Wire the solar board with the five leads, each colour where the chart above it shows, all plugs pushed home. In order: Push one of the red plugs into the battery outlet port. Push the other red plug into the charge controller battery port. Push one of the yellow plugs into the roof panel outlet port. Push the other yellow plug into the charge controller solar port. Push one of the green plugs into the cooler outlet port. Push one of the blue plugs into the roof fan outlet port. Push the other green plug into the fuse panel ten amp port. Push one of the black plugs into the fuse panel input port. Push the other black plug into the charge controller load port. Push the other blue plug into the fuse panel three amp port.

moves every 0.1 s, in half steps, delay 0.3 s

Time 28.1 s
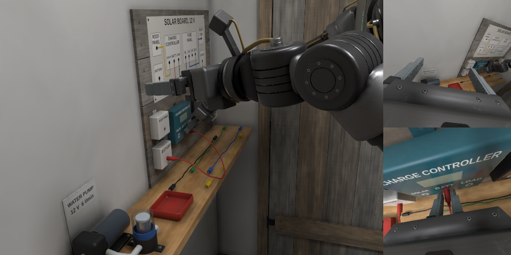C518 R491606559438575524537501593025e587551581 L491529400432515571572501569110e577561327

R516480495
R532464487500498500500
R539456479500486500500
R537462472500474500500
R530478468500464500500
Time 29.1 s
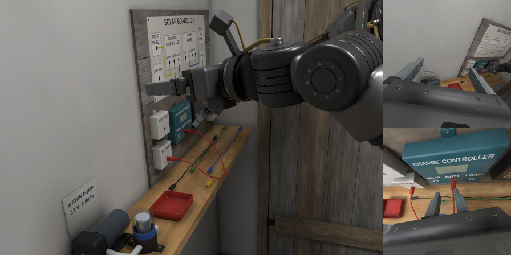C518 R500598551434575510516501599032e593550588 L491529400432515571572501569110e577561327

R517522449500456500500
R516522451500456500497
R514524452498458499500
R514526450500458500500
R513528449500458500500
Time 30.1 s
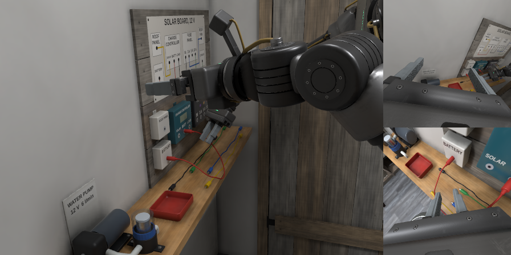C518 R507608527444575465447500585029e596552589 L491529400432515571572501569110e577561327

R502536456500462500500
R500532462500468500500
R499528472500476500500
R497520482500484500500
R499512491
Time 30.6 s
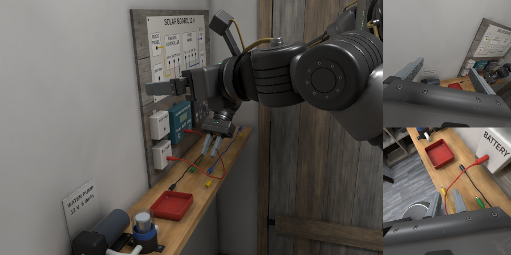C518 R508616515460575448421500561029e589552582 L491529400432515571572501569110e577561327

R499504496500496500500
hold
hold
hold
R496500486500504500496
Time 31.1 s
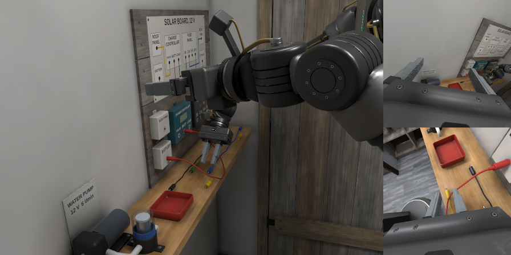C518 R508621511467575443413500550029e584553578 L491529400432515571572501569110e577561327

R490502473500506500500
R487510462500506500500
R485516461500508500500
R488526467500508500500
R491532476500506500500
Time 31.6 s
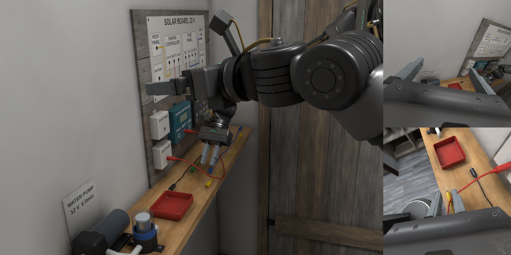C518 R507621508466575444414500552025e584553576 L491529400432515571572501569110e577561327

R499540491500506500500
R502544501
R506548513500504500500
R511546518
R511538523
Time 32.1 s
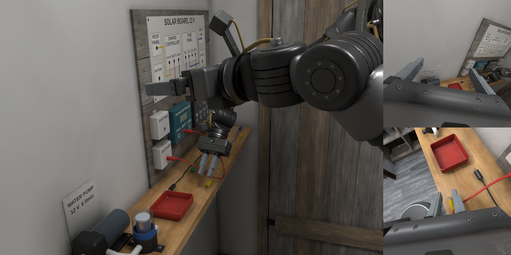C518 R505629502463575445417500556025e582558570 L491529399432515571572501569110e577561327

R510530520
R507520517
R504512512
hold
hold
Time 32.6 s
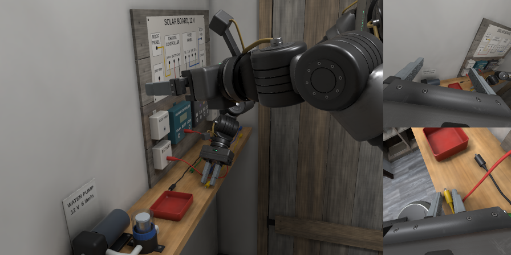C518 R507638506462575446418500557025e585562569 L491529400432515571572501569110e577561327

hold
R501502503501500498475
hold
hold
hold
hold
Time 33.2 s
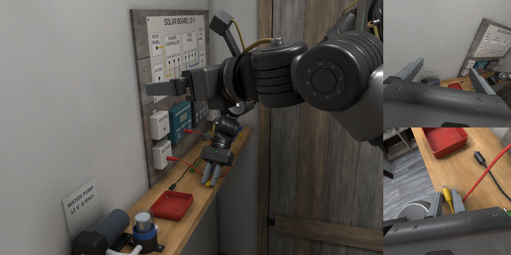C518 R507639507462575446418500557025e585562569 L491529399432515571572501569110e577561327

hold
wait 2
R498492493497502501500
R492478487494504504500
R478458478489510509500
R466444474485516512500
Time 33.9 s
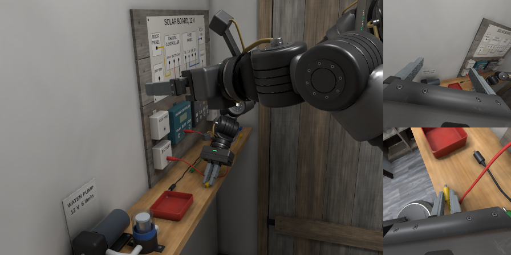C518 R507639507462575446418500557013e585562569 L491529399432515571572501569110e577561327

R457438471484524516500
R454438474486530518500
R456438481488534517500
R459438491491536514500
R465438503495538509500
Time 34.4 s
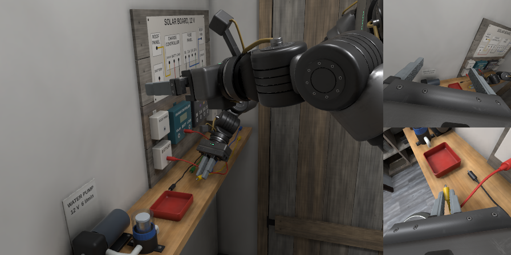C518 R500628502449566445426499567013e587563570 L491529400432515571572501569110e577561327

R470440513501540504500
R476440522504540501500
R480440523505540497500
R483444526504538493500e484494486
R485448527506538489500e475492479
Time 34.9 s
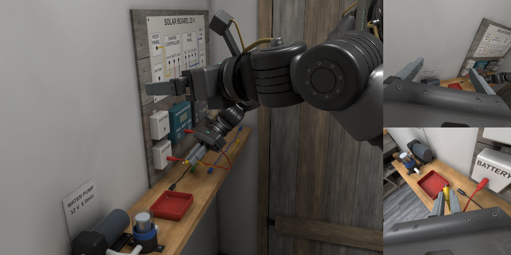C518 R491613501429559461451497587013e590567569 L491529400432515571572501569110e577561327

R487454527506538487500e471492474
R489456526504538487500
R490458524504538487500
R492462525502538486500
R491468522502538488500
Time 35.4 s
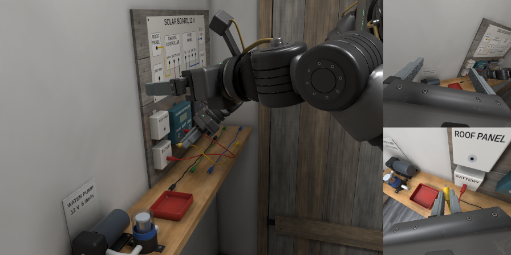C518 R488600508425565488480496598013e586565566 L491529400432515571572501569110e577561327

R489474522500538487500
R486480518499538489500
R484486518499538491500
R484492516500534494500
R487496513499530496500
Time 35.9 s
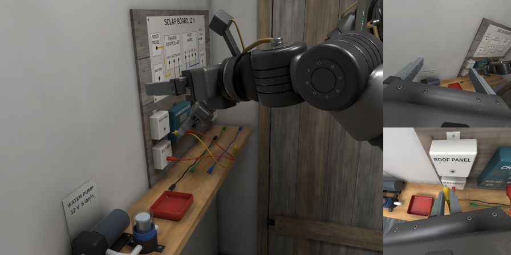C518 R485592514432572511511496599013e579566554 L491529400432515571572501569110e577561327

R491500508499522497500
R494500504500514500500
R497500503500506500500
R499500502500502500500
hold
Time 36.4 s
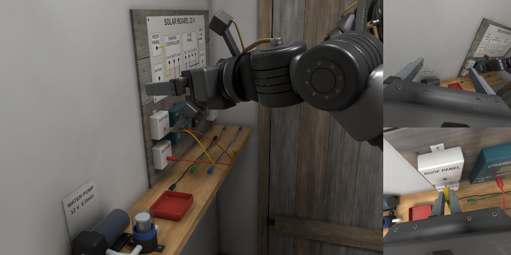C518 R482590516440575526535496593013e574564544 L491529399432515571572501569110e577561327

hold
hold
R500500500
R497500501
R492500504
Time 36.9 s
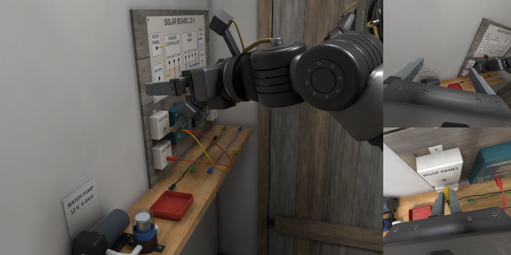C518 R482590517440575527537496593013e573563543 L491529400432515571572501569110e577561327

R486500504
R484500505
R483500507
R480500508
R478500510499498502500
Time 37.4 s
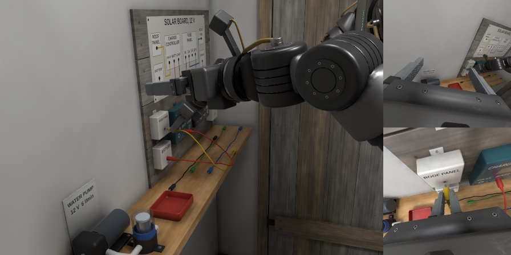C518 R480591517440575528537496593013e572562544 L491529399432515571572501569110e577561327

R473500510
R471500511
hold
R485502506
R493502502
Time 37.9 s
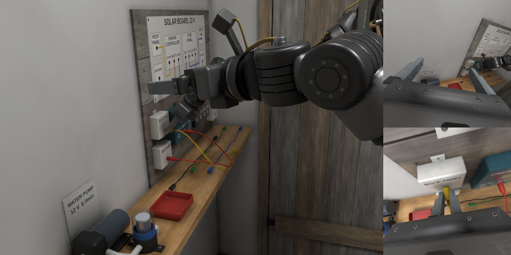C518 R476591519440575527536496593013e570559544 L492529399432514571572501569110e577561327

R500502500
R505502497
R507502498
hold
hold
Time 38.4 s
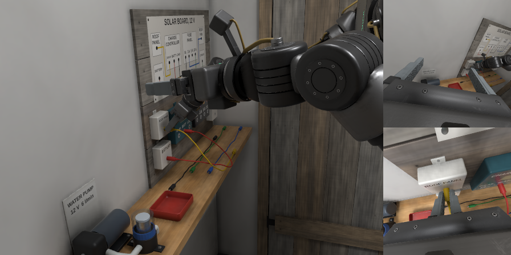C518 R476590519440575527537496593013e570558545 L491529400432515571572501569110e577561327

hold
hold
R503500499501500498519
R501500498
hold
hold
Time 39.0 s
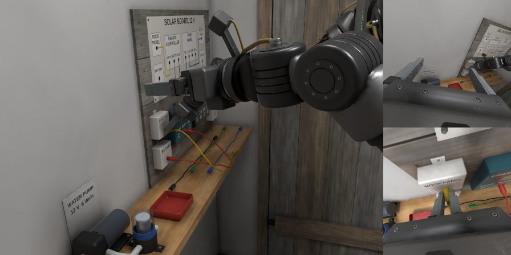C518 R476590519439574527536496593013e570559546 L490529399432515571572501569110e577561327

R500502500
R504498499
R517482493
R531464489500502500500
R540462492497508501500
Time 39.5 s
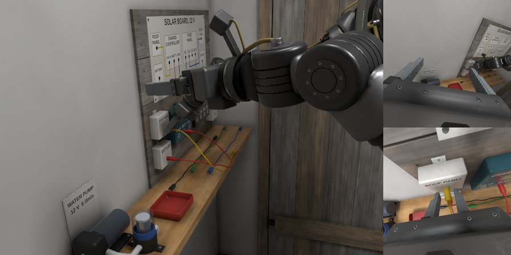C518 R476591519439575527536496593032e570558545 L491529399432515571572501569110e577561327

R544470502497516501500
R554494522497528503500
R564516542496536505500
R574538558494540504500
R577548567495542503500
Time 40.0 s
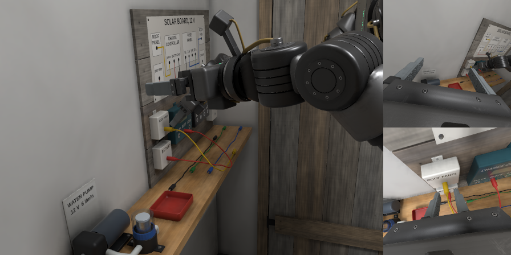C518 R483584517440575529541497591032e573565540 L491529399432515571572501569110e577561327

R579556573495542503500
R577560572497540501500
R575564571496540501500
R575566573496540499497
R575566573496538499500
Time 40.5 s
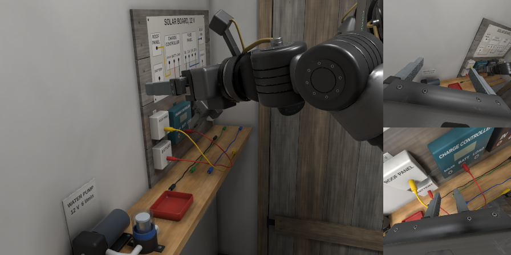C518 R500592530449574543567503574032e586576544 L491529400432515571572501569110e577561327

R574568575499538497500
R572570574499538497500
R570570574497538497500
R569570571497538495500
R568568569499538496500
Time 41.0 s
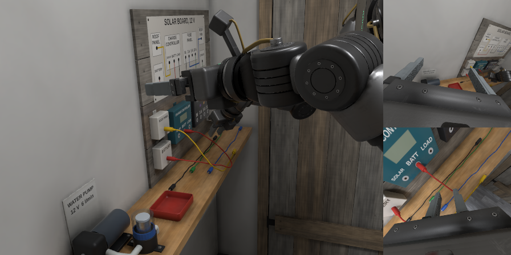C518 R519608548466576555587504548029e600583554 L491529399432515571572501569110e577561327

R556558561501536496500
R545550549501530496500
R529534535499522496500
R517522520499516497500
R508510509
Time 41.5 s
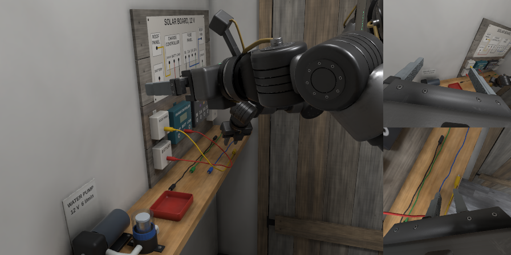C518 R535625565487577562598502518029e611585561 L491529400432515571572501569110e577561327

R503504503500504500500
hold
hold
hold
R499508508503502499500
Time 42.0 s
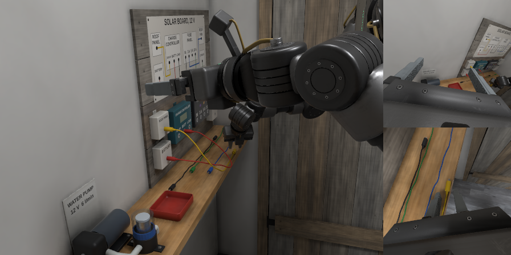C518 R539630570496578563600500506029e612585562 L491529399432515571572501569110e577561327

R501520517503504499500
R499530527503506499500
R501534530502504501500
R501530528502504501500
R501526521
R499518515
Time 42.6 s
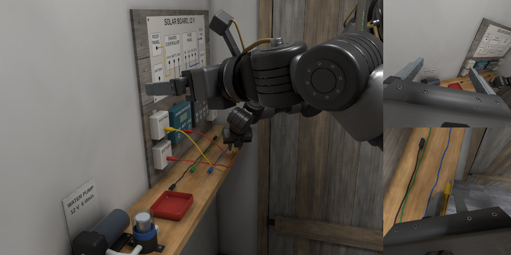C518 R539634573498577564600500503029e611584563 L491529399432515571572501569110e577561327

R499512508
R501506504
hold
hold
hold
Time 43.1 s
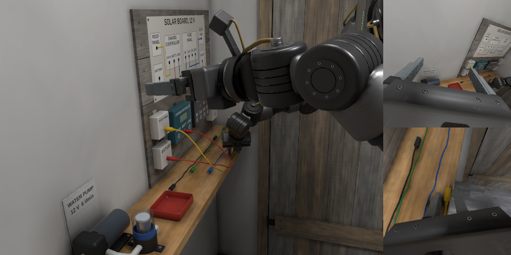C518 R539639577499576565600500502029e610582566 L491529399432515571572501569110e577561327

R499502502501500498471
hold
hold
hold
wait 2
R503494499500498500500
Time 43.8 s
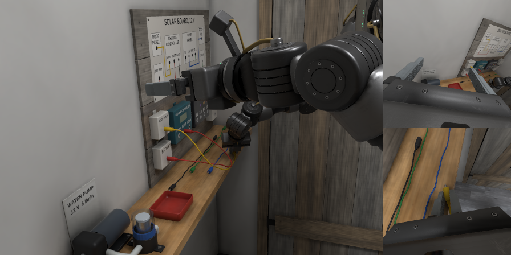C518 R539639578499576565600500502014e609582566 L491529399432515571572501569110e577561327

R501480492500494500500
R493456483499486502500
R484434472499480502500
R475418467499472502500
R467408460499466502500
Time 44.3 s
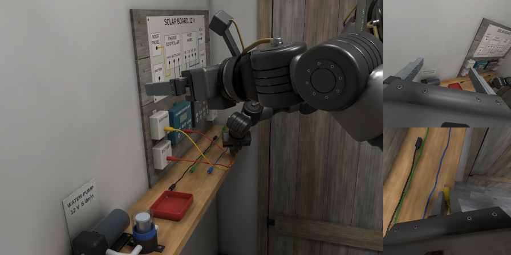C518 R539638577498576565600500503014e610582566 L491529400432515571572501569110e577561327

R463406458499462502500
R459408457499460502500
R455414458501460503500
R451420457501460504500
R449430456501460503500
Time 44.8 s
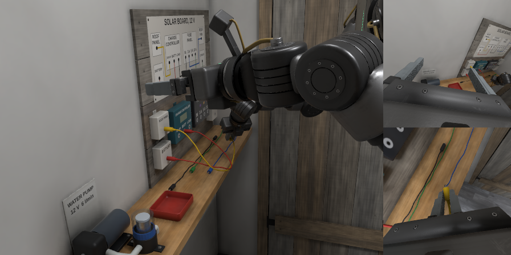C518 R533619569481577562596502527014e612584563 L491529399432515571572501569110e577561327

R449442456499460502500
R447454455499458502500
R445468457499458502500
R443482456500458500500
R441496455500460500500
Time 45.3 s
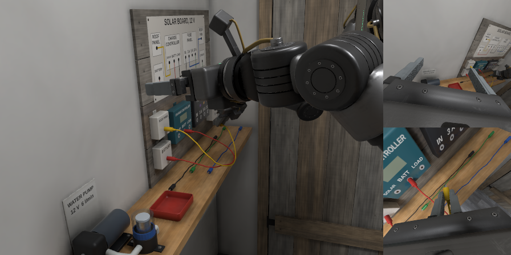C518 R521600558461576552582503558014e607585556 L491529399432515571572501569110e577561327

R436512458500460500500
R430530458500458500500
R429542466500462500500
R437546481498470499500e470452553
R451540494498480499500
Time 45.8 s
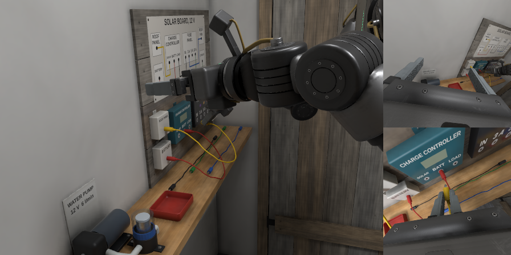C518 R507597547445576536557503582014e600583553 L491529399432515571572501569110e577561327

R468530500498488499500
R482516503500494500500
hold
R497502501
hold
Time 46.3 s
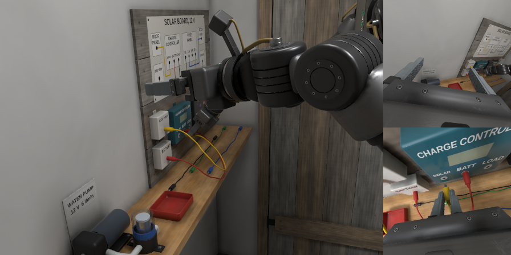C518 R493606543439576523538502593014e592572564 L491529400432515571572501569110e577561327

hold
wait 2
R495498503
R489498507
R484498510
R482500509
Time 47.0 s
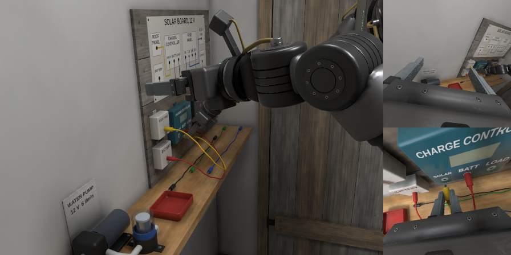C518 R492607543439576522537502593014e592572564 L491529399432515571572501569110e577561327

R481500506
R479500508
R476500509
R471500511
R473500512
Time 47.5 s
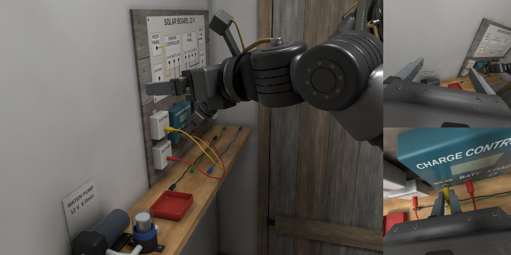C518 R488607545440577522537502593014e589569564 L491529399432515571572501569110e577561327

R482500509
R490500505
R497500503
R502500501501500504500
R505500497
